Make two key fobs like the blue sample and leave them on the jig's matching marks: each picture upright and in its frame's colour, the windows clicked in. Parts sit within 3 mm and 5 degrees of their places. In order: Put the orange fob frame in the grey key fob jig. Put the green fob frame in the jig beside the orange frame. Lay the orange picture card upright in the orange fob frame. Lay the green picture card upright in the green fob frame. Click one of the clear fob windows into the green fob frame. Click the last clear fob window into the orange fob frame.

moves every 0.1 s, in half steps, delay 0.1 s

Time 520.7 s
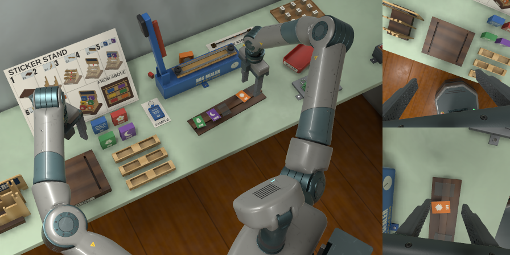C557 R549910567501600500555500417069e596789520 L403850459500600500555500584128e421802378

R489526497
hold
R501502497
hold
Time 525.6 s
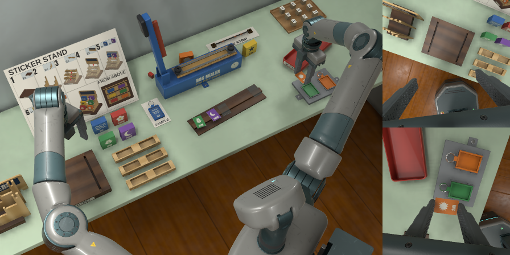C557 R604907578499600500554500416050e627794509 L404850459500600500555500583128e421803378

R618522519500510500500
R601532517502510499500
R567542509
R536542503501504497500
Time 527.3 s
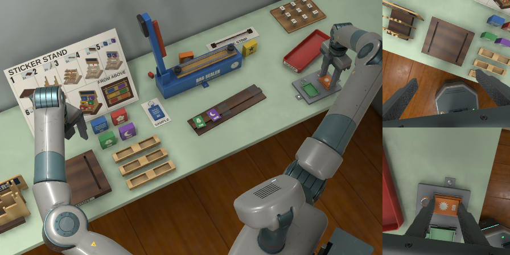C557 R629921584500600500547500412050e633807511 L404850459500600500555500583128e421803378

hold
R501496497500500500510
R501496497500500500506
hold
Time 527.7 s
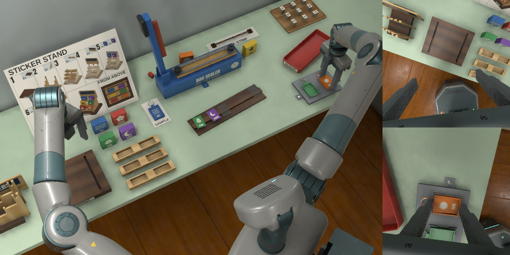C557 R629921583500600500547500412060e633807511 L403850459500600500555500584128e421803378

R502498492
R503498489
R504498491
R503496494
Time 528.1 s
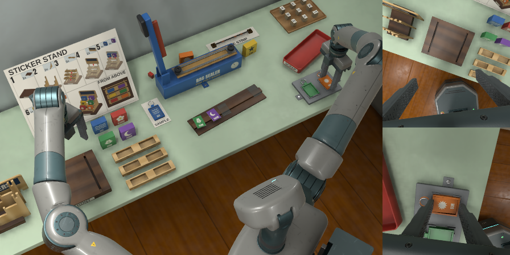C557 R629921582500600500547500412056e633806511 L403850459500600500555500584128e421803378

hold
hold
hold
R498474497
R490452494
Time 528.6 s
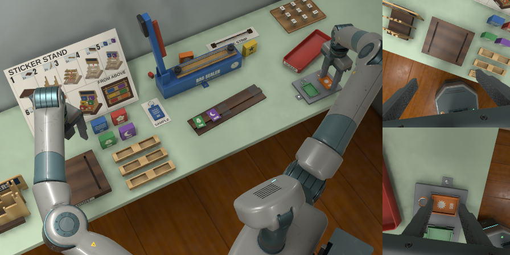C557 R629921582500600500547500412056e633806511 L403850459500600500555500584128e421803378

R464436485e496460484
R435436474500500500512
R406448463
R389462457500502500500
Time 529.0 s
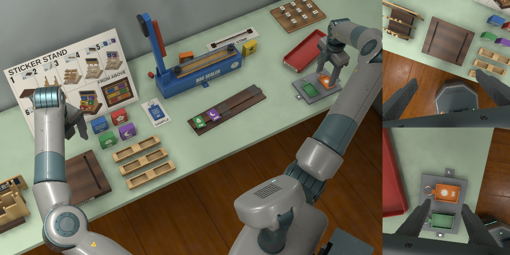C557 R622911580500600500547500412068e633799508 L404850459500600500555500584128e421803378

R377478452
R373486452
R372492450499502503500
R372494450
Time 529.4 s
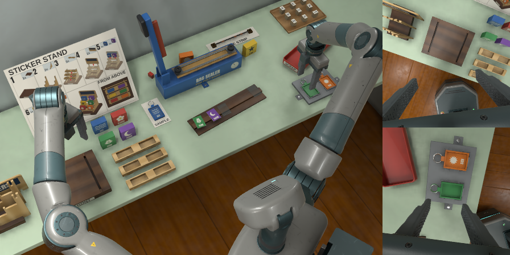C557 R602907572501600500546500411068e626790507 L403850459500600500555500584128e421803378

R371498448499502503500
R372498450
R372498450500502500500
R372496450e425482521
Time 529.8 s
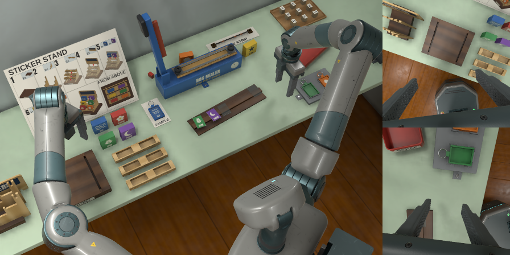C557 R579907564500600500545500411068e615784509 L403850459500600500555500584128e421803378

R372496450e422484520
R372498450499502503500e417486519
R372498450e407486518
R372498450499502503500e401486516
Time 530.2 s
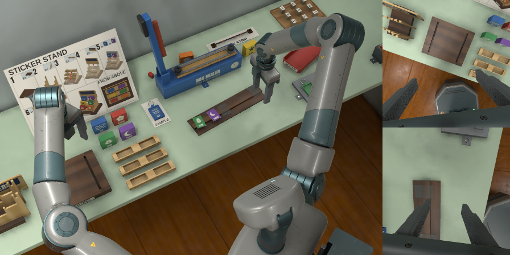C557 R557907556501600500544500410068e601779512 L403850459500600500555500584128e421803378

R370496451e402490513
R371498448501502502500e418506518
R372498450e435522523
R372500450499502503500e441532526
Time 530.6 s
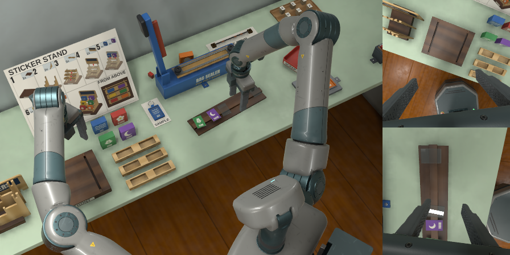C557 R535907548501600500543500410068e584777514 L403850459500600500555500584128e421802378

R373502452499502503500e434534525
R375506453e428538526
R384514457e420534521
R401522461e427538520
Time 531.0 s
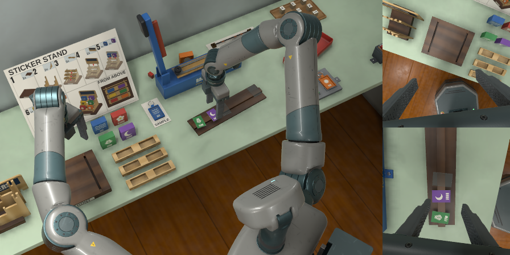C557 R513908540501600500542500409068e573781517 L404850459500600500555500583128e421802378

R434534472499502503500e448544522
R463540484e469544522
R487530493e484532516
R498516497501500502500e491518509
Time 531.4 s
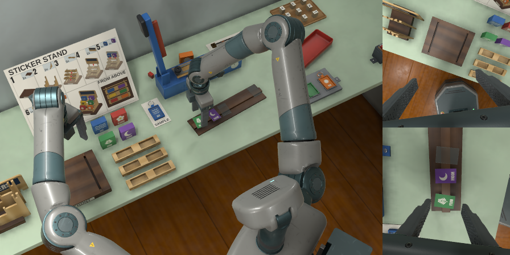C557 R502914536501600500541500409068e563787520 L403850459500600500555500584128e421802378

R501502497e493508504
hold
hold
hold
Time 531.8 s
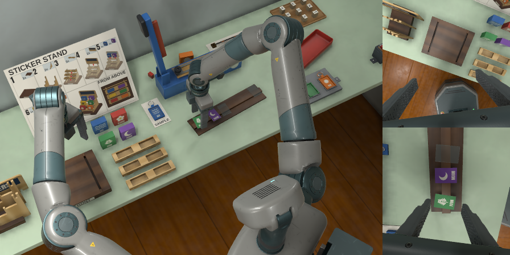C557 R502916536500600500542500409068e562789521 L404850459500600500555500583128e421802378

R501508502
R500518504500500500497
R500524504
R499524503500500500497
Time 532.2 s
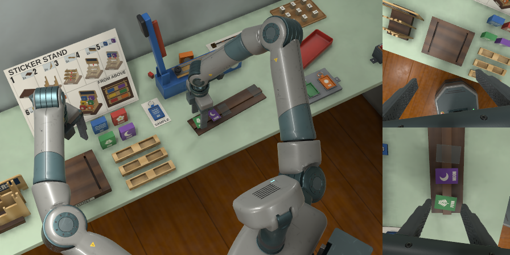C557 R502918536500600500541500409065e562790522 L404850459500600500555500584128e421802378

R499520498
R501516497
R501510497
R501506497
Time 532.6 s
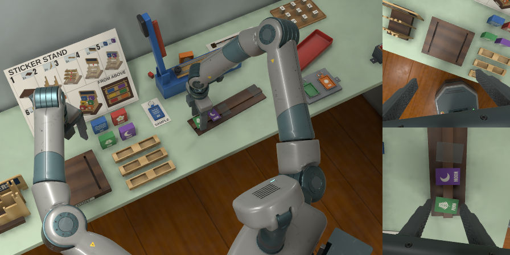C557 R502922537500600500541500409062e560792523 L403850459500600500555500583128e421802378

hold
hold
hold
R501496497500500500497
R501496497500500500496
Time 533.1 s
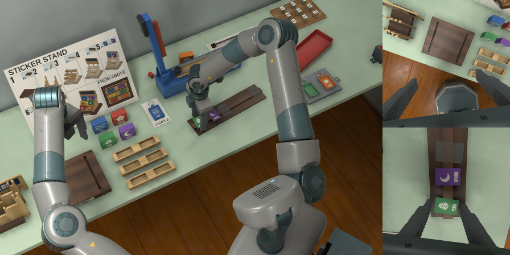C557 R502922537500600500541500409062e559792523 L403850459500600500555500584128e421802378

hold
R501498497500500500497
hold
R501498497500500500497
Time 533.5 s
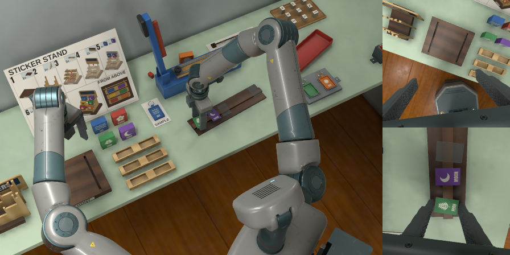C557 R502922537500600500541500409055e559792523 L403850459500600500555500584128e421802378

hold
R502498499501500502497
hold
hold
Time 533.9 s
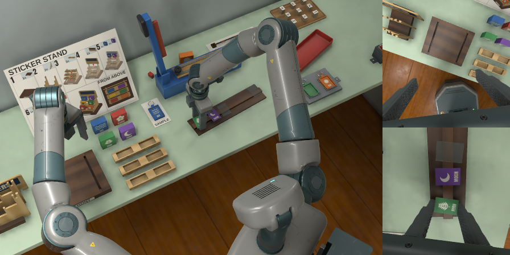C557 R502922537500600500541500409050e559793523 L403850459500600500555500584128e421802378

R501498497
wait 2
R501476497
R507454501
R529434507
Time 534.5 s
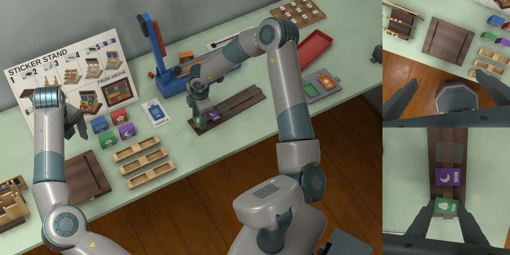C557 R502922537500600500541500409050e560792523 L403850459500600500555500584128e421802378

R556430515
R586440523499498498500e601486496
R605454533e614498499
R619472537e618510498
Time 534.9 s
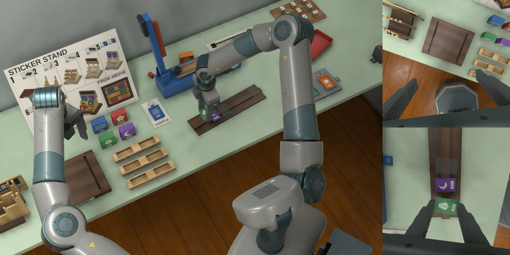C557 R509911539499600500542500409050e572787521 L403850459500600500555500583128e421802378

R623484539502498499500e616516495
R624492538
R624494538502498499500
R624496538501498497500
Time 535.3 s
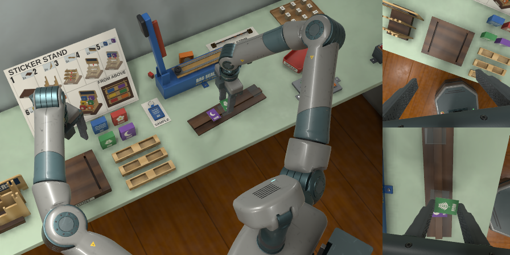C557 R530907546499600500543501410050e594789520 L404850459500600500555500583128e421802378

R625498540
R625498540501498497500
R625498540
R627496539501498497500
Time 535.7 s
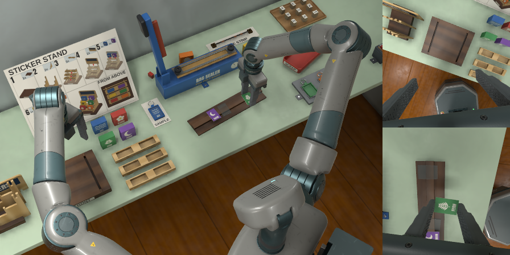C557 R550907553499600500544500410050e612792516 L404850459500600500555500583128e421802378

R627498539501498497500
R628496541
R626498542501498497500
R625498540
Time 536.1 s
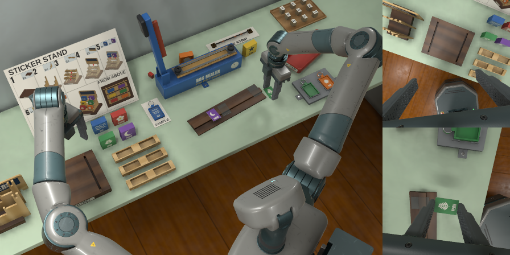C557 R572907560499600500545500411050e624793510 L404850459500600500555500584128e421803378

R625500540
R625504540502498499500
R622510538
R610522533
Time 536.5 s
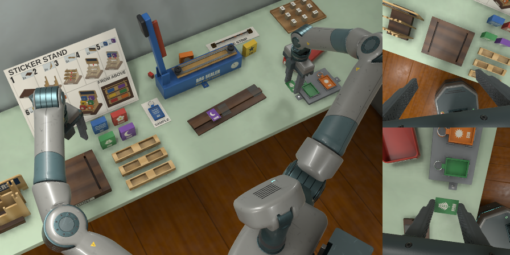C557 R593908568499600500546500411050e631794506 L403850459500600500555500583128e421803378

R593532528501498497500
R561540519
R533542509
R512532500
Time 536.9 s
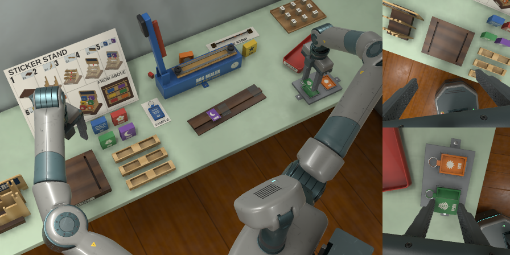C557 R609913574499600500547500412050e635799506 L404850459500600500555500583128e421803378

hold
hold
hold
hold
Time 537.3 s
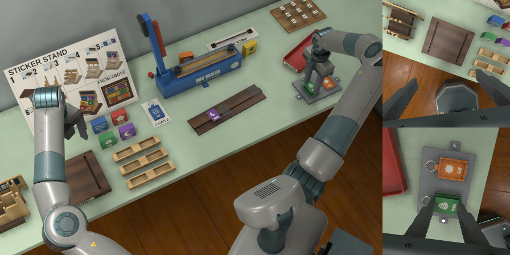C557 R611917574500600500547500412050e635802507 L403850459500600500555500583128e421803378

hold
R499506498
R497516499501498502500
R497518499
R499514498
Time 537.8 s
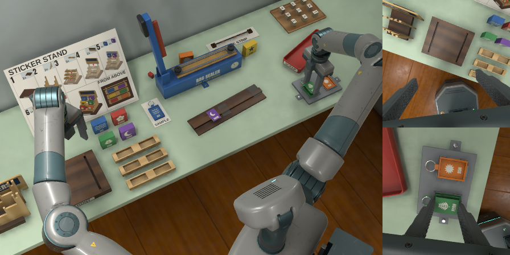C557 R611918574500600500547500412050e635802508 L403850459500600500555500584128e421803378

R501506497500500500500
hold
hold
hold
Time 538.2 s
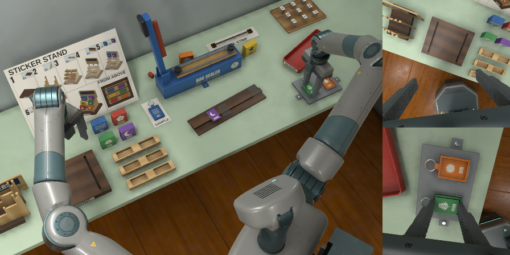C557 R610921574500600500548500412050e635804508 L404850459500600500555500583128e421803378

R502496499
hold
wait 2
R501498497500500500506
hold
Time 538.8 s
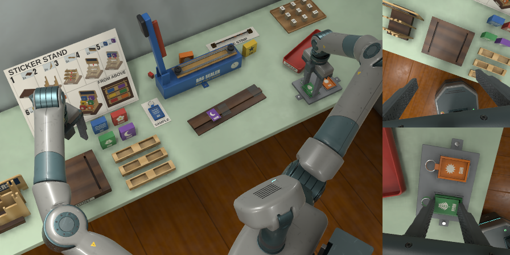C557 R611921574500600500548500412050e635804508 L403850459500600500555500584128e421803378

hold
R503496494
R505496488
R505496488
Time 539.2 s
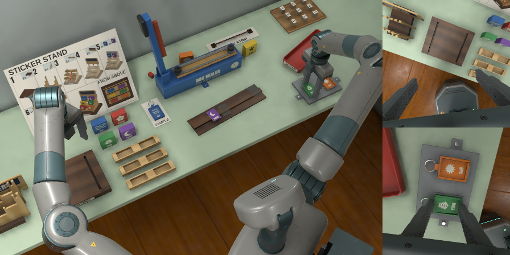C557 R611921574500600500548500412056e635804508 L403850459500600500555500584128e421803378

hold
hold
hold
R498476497
R491454496
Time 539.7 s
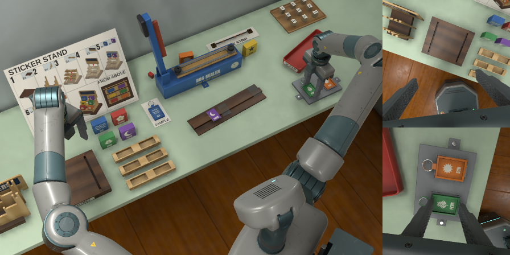C557 R611921573500600500548500412056e635803508 L403850459500600500555500584128e421803378

R466436489e496472489
R436436479500502500513e489470492
R407448472
R385462466
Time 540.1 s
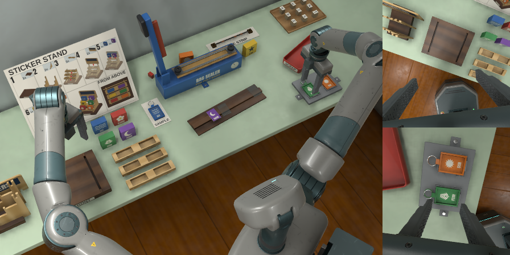C557 R606912572500600500547500412069e635798505 L404850459500600500555500584128e421803378

R375478464
R369486463
R369492463
R369496463
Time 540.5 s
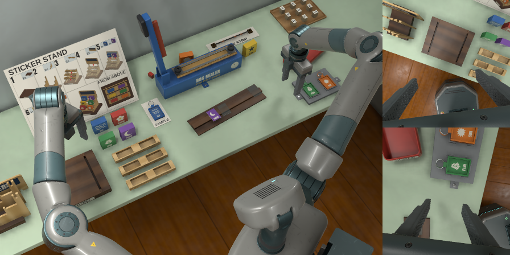C557 R586908566500600500547500412069e629794508 L403850459500600500555500584128e421803378

R370498460
R370498460501502502500
R368498461
R369498463
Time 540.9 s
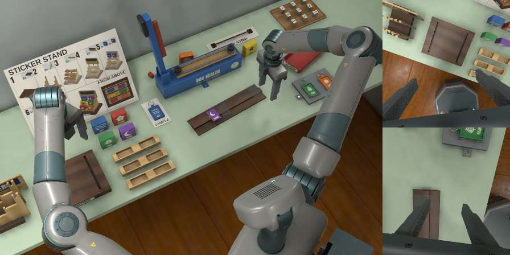C557 R564907560501600500547500412069e619794514 L404850459500600500555500583128e421803378

R369502463
R372504464
R382510465
R397518470
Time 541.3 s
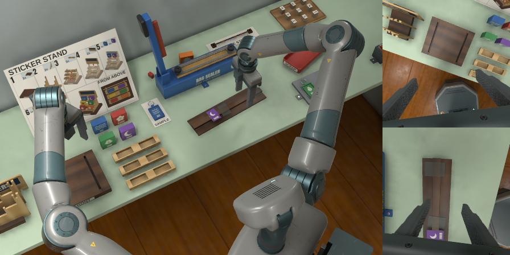C557 R541908554501600500546500411069e604794520 L403850459500600500555500584128e421802378

R428530478
R461536487
R487528493
hold
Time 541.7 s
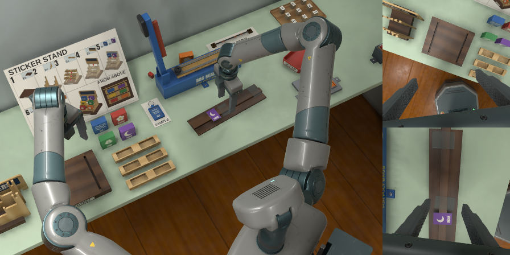C557 R527913550501600500546500411069e590794523 L403850459500600500555500584128e421802378

R501502497
hold
hold
hold
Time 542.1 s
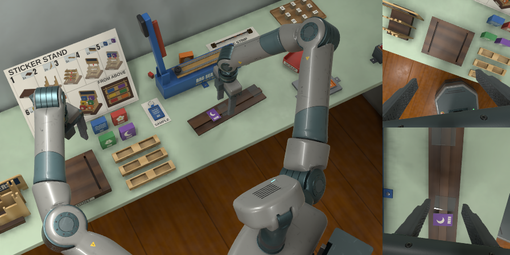C557 R527915550500600500546500411069e589795524 L404850459500600500555500583128e421802378

R497506499
R493516499500500500497
R493524499
R497524499500500500497
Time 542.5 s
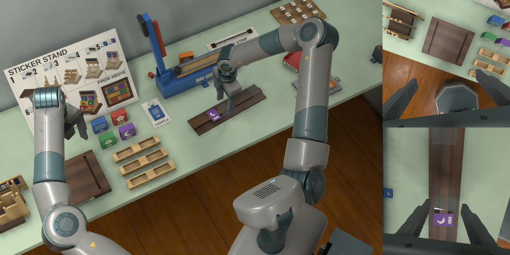C557 R526916550500600500546500411066e588795524 L404850459500600500555500584128e421802378

R501520497
R501516497
R501510497
hold
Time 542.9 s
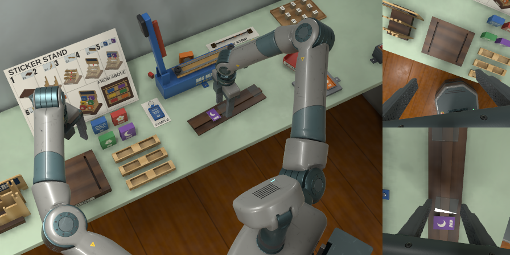C557 R526920550500600500546500411063e586797525 L403850459500600500555500583128e421802378

R501500497
hold
R501498497500500500497
hold
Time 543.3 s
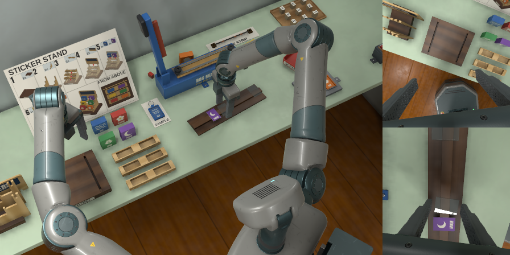C557 R525921550500600500546500411063e586798526 L403850459500600500555500583128e421802378

R501498497500500500497
hold
R501498497500500500497
hold
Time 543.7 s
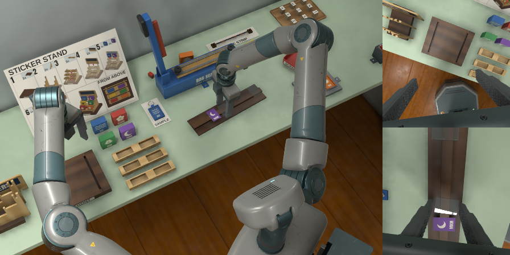C557 R525921550500600500546500411057e586798526 L403850459500600500555500584128e421802378

R501496497500500500497
hold
R501496497500500500497
hold
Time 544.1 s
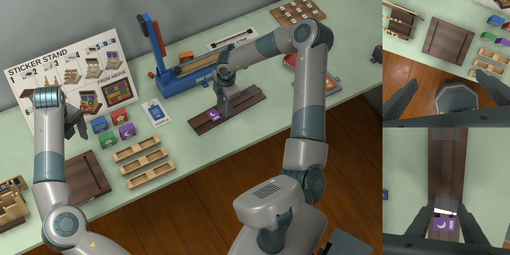C557 R526921550500600500546500411051e586798526 L403850459500600500555500584128e421802378

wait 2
R503474498e510498497
R512452500e525488491
R536434507e553484484
R565434514e578488480
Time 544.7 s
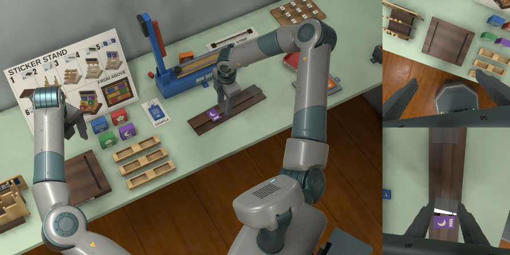C557 R526917551500600500546500411051e588797525 L403850459500600500555500583128e421803378

R598446523
R617460529
R628476532
R633486534
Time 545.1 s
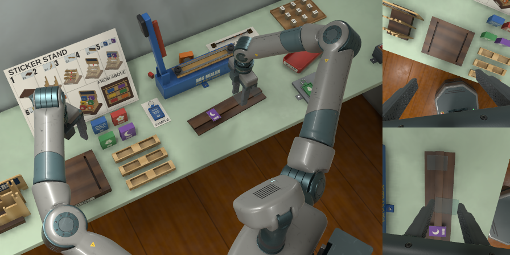C557 R542908555499600500546500411051e605796521 L404850459500600500555500583128e421802378

R634492535
R636496534
R636496534
R639498535
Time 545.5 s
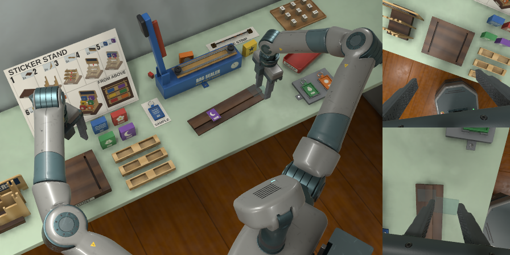C557 R565907561499600499546500411051e621797514 L403850459500600500555500584128e421803378

R638498533
R638500533
R636502534
R633508534
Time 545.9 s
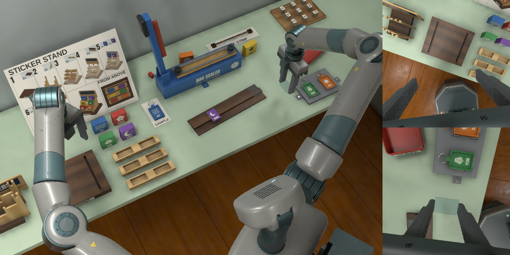C557 R588908568499600499546500411051e630796508 L404850459500600500555500584128e421803378

R620516531
R603526525502498499500
R569536517
R536540507
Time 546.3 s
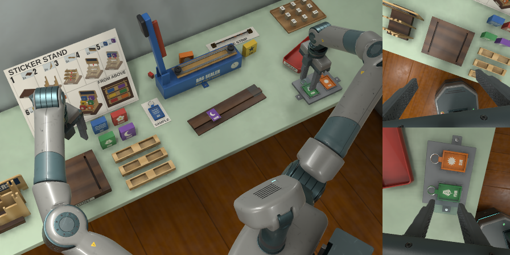C557 R608911573499600500547500412051e635799505 L404850459500600500555500583128e421803378

R514530501501500497500
R504514500
hold
hold
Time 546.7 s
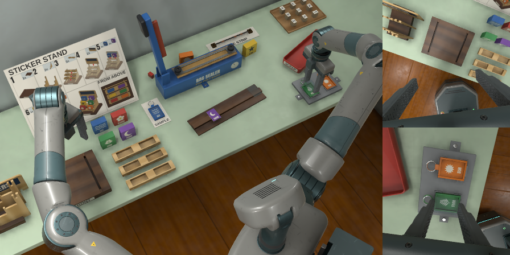C557 R611916574500600500547500412051e636802507 L403850459500600500555500584128e421803378

hold
R498506497505498513500
R495514496509496525500
R497516495508496523500
R500512496505498513500
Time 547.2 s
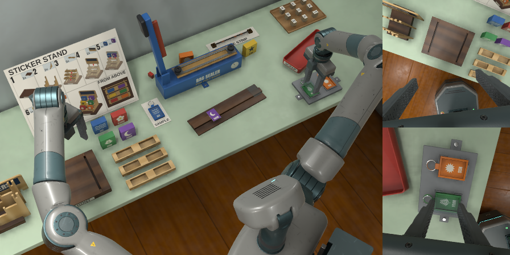C557 R610917574494600502547504412051e638803505 L403850459500600500555500583128e421803378

R504506495
R508502493
R509500495503500494500
R504502495504500486500
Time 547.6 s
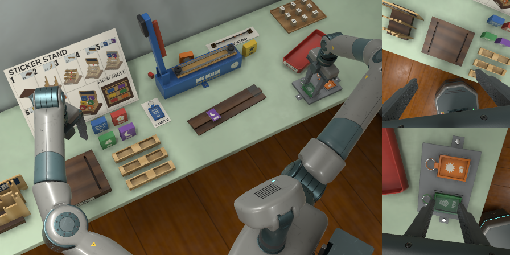C557 R611920574488599504548509413051e641804504 L403850459500600500555500584128e421803378

R501504497499500482500
R499506498493500483500
R499504498490502487500
R499504498
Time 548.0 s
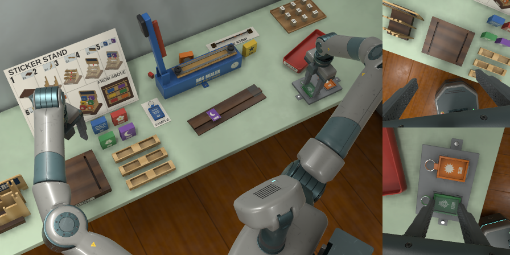C557 R611920574497600504549505413051e637802506 L403850459500600500555500584128e421803378

R500502496496502497500
hold
hold
hold
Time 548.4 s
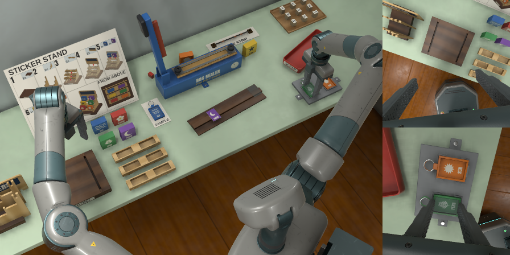C557 R611921574500600500548500412051e636803508 L404850459500600500555500583128e421803378

R500498496500500500506
hold
hold
hold
